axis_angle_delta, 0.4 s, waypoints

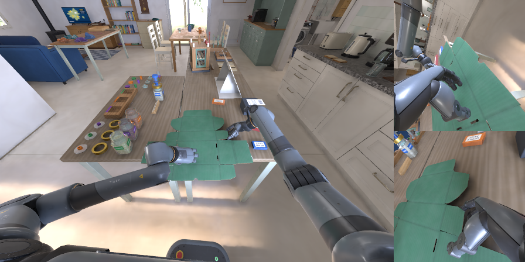R 662 -136 853, -47 70 -54, 81 9 -58, 46, tips 17 4 122, 27 89 124, 6 44 75, -13 40 67. L 476 90 867, 47 19 -86, -23 97 9, 56, tips 17 -11 124, 27 -83 125, 6 -83 124, -16 -83 121. Base. Head 4 45. Camera 131 6 1420, 70 5 -71, 7 -100 0

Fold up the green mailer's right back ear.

right position: 0.0 0.0 0.0; gripper: 4.6; thumb: 0.0 0.0 0.0; index: 0.0 0.0 0.0; middle: 0.0 0.0 0.0; ring: 0.0 0.0 0.0
left position: 5.1 1.2 0.1; rotation: -0.32 0.91 -0.27 24.5; gripper: 6.2; thumb: 0.0 0.3 0.0; index: 0.0 -0.3 0.0; middle: 0.0 -0.3 0.0; ring: 0.0 -0.3 0.0
base: 0.0 0.0 0.0
head: -0.1 0.1
